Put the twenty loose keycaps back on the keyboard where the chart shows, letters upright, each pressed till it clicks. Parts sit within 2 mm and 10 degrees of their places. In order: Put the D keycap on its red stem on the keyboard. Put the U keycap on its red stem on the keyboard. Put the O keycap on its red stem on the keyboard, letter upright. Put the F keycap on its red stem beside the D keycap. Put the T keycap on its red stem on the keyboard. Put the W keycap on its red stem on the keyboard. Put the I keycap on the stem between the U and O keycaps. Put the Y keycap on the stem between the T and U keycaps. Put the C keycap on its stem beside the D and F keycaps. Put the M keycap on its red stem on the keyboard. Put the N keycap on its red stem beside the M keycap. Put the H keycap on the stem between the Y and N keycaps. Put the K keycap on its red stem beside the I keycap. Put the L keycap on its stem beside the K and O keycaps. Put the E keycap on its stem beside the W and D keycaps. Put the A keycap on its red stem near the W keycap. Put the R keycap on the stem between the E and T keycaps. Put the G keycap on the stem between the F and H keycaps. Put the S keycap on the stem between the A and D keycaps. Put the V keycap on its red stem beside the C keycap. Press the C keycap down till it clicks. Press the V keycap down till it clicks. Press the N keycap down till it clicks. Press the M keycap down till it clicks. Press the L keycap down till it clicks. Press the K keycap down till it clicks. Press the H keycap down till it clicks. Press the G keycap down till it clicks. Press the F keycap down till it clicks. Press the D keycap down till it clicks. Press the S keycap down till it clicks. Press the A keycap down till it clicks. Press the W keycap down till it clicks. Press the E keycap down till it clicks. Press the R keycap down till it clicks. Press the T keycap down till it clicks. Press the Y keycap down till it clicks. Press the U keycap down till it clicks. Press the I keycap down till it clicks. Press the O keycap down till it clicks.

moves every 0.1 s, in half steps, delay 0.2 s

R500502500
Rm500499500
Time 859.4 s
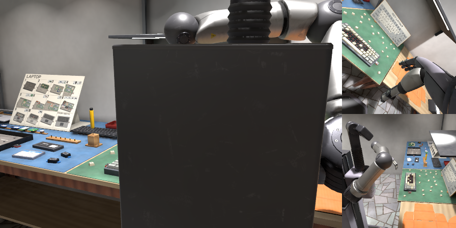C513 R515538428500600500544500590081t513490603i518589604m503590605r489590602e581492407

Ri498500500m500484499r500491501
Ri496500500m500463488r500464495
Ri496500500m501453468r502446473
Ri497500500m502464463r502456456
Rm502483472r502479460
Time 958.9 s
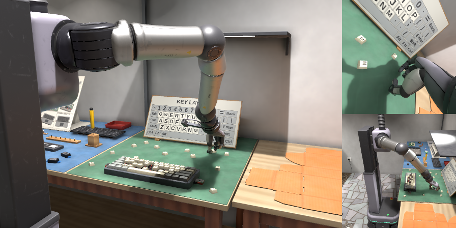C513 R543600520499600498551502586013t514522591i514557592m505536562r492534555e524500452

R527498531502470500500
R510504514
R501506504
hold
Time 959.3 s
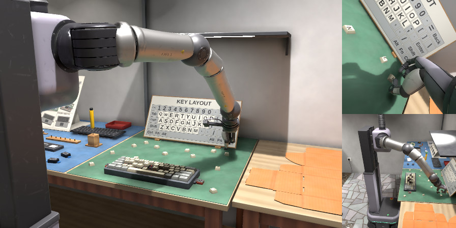C513 R555600529500600500519500598013t514522591i514557592m505536562r492534555e516507465

hold
hold
hold
R498510498500496498500
R498520498500492498500
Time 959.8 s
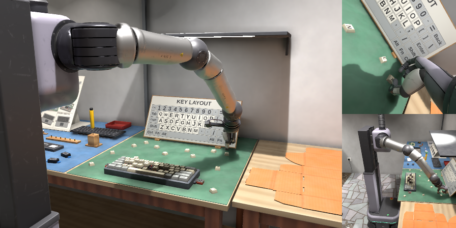C513 R555600529500600500518500598013t514522591i514557592m505536562r492534555e516508465

R498530498
R498532498
R498526498500498500500
R498520500t500504500i500496500
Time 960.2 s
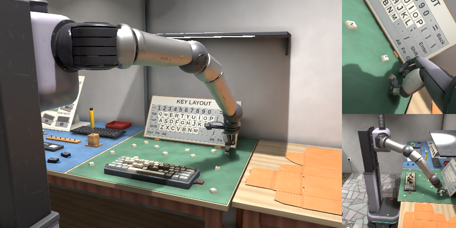C513 R555603529500600500515500599013t514522591i514557592m505536562r492534555e516511465

Rt500505500i500495500
Ri500495500
Ri501495500
R498502500i501494500
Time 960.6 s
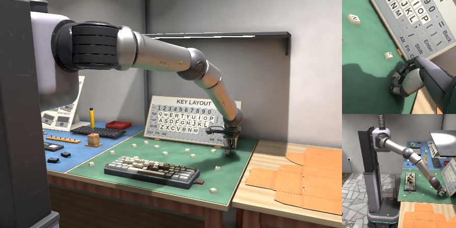C513 R555606529500600500514500599009t514524591i514555592m505536562r492534555e515515465

Rt500497499i500499499
Rt500500499i500498498m500500499r500500499
Rt500502498i500498498m500500497r500500497
Ri500497499
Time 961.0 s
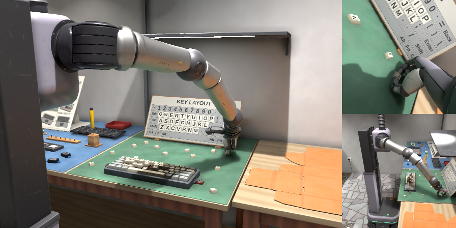C513 R555607529500600500514500599006t514525591i515551593m505536562r492534555e514516465

Rm500500497
Ri501496499m500500497r500500498
Rr500500498
hold
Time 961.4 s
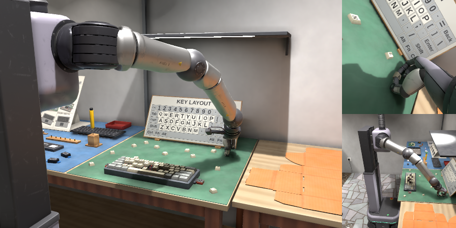C513 R555607529500600500514500599006t514525590i515551592m505536559r492534552e514516465

hold
R498496500m500501499r500501499
R496488499500502500500
R489474494500514500500
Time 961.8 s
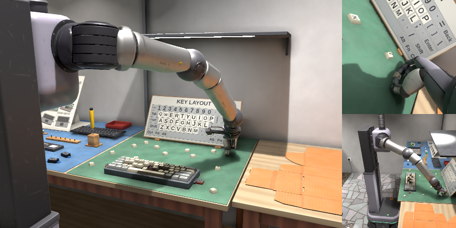C513 R555607529500600500514500599006t514525590i515551592m505536557r492534551e514516465

R478464486500532500500
R458464475500558500500
R437474463498580500500
R418482456498600502500
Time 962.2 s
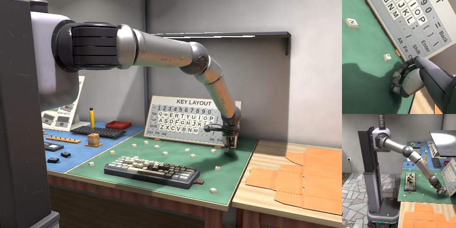C513 R553603528500600500525499597006t514525590i515551592m505537556r492535550e518505462

R409486452498612500500
R407490452500620498500
R405494450500624498500
R405494448500626498500
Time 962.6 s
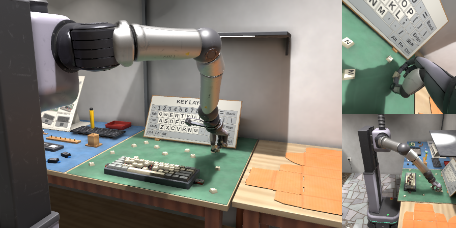C513 R543600522499600500567501574006t514525590i515550592m505537556r492535550e523502453

R406492444498626500500
R406490444496626499500e469522550
R406490444496626499500
R404492443496628499500
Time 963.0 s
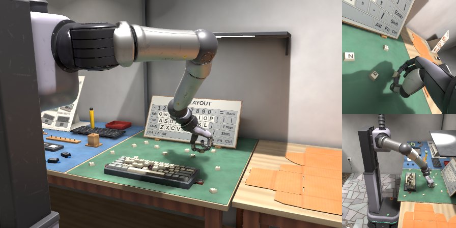C513 R525598513499600502600501503006t514525590i516550592m505537556r492535550e520504460

R404492445496628499500t501503500i500496498
R406498446498628500500
R406500446498628500500
R406504446498628500500
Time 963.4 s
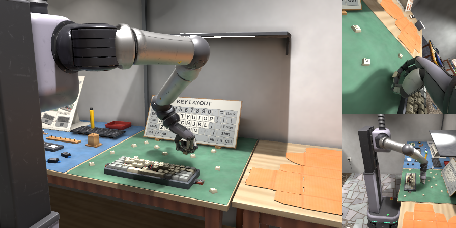C513 R512596505500600501582501443006t514525590i515550592m505537556r492535550e516507464

R406504446498626502500
R411504449498620502500
R418504454498610502500e523522459
R433508464498588502500
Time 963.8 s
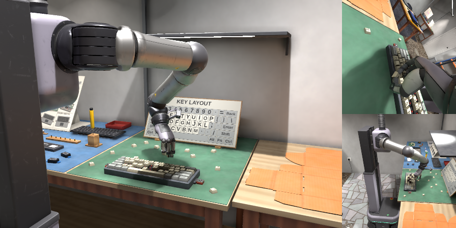C513 R497596496501600501524501403006t515525591i515550592m505537556r492535550e516511464

R450512473498566502500
R470514485500540502500
R483514491
hold
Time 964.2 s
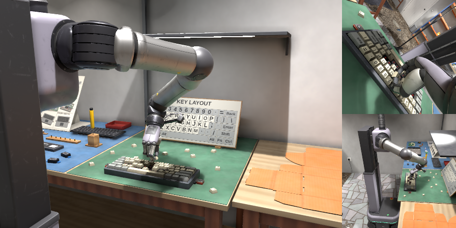C513 R486596490501600500470500404006t515525591i515550592m505537556r492535550e519515459

hold
hold
hold
hold
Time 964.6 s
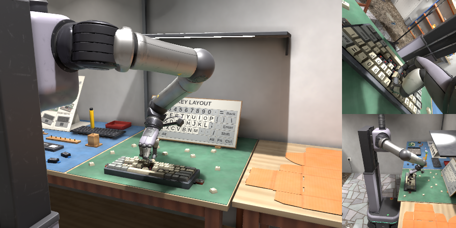C513 R484598489500600500462500407006t515525591i515550592m505537556r492535550e520515457

R498506502498504500500
R496510501498506500500
R496512501
R496512499
R498510500
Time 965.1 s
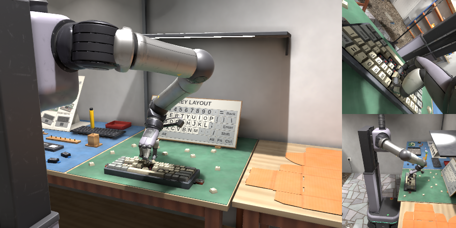C513 R483599489500600500460500408006t515525591i515550592m505537556r492535550e519516458

Rt500503498i501497499
Rt500501500i500499500
Rt500499500i500501500
Rt500497500i500502499
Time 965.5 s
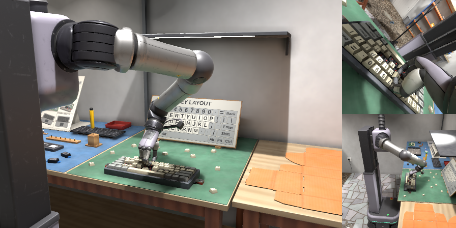C513 R483600489500600499460499408006t515525591i515550592m505537556r492535550e519517458

Rt500496500i500504500
hold
Rt499500500i499504500m500500503r500499502
Rm500499504r500499504
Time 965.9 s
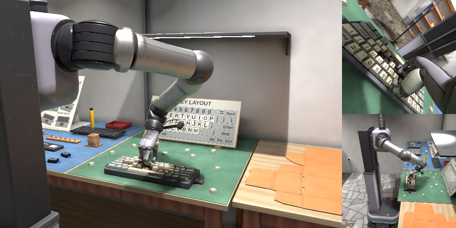C513 R483600489500600500460499408011t515521591i515553592m505537556r492535550e519517458

Rm500500505r500499504
Rm500500503r500500503
Rm500500502
Rr500500501
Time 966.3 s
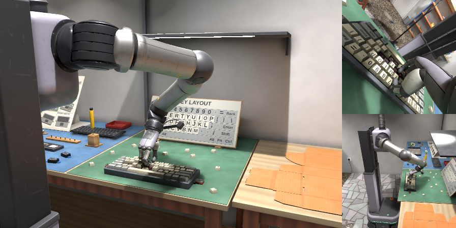C513 R483600489500600500460499408011t514523591i514556592m505537561r492534554e519517458

Rm500500501
Rr500500501
Rm500500501
R498498500t500501499
R498490500
R495484507t500499500i500501500
R489482518500494498500
R478486537500488498500
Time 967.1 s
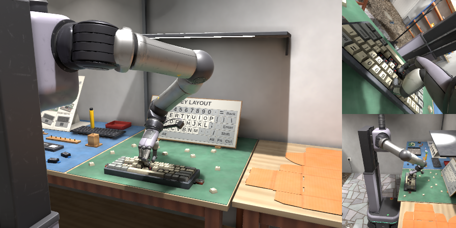C513 R483599489500600500460499408010t514523590i514556592m505536562r492534556e519516458

R464490557500480500500
R453494575500474500500
R446498590500468500500
R442502594500466500500
